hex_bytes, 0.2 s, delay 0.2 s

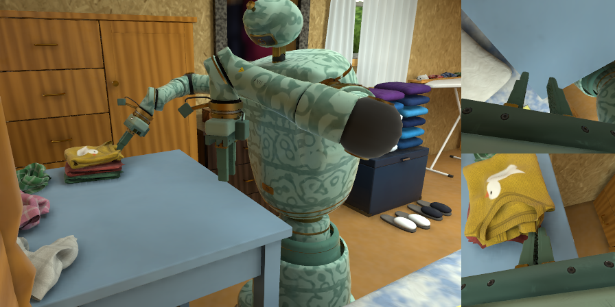R -387 326 1132, -59 75 -31, -47 0 88, 3. L -10 253 682, 0 100 0, 34 0 94, 31. Base. Camera 1204, 0 30 95, 100 1 0

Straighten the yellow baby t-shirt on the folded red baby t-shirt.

7F97677F1800800800F9C800800800800800800B8080D76F800
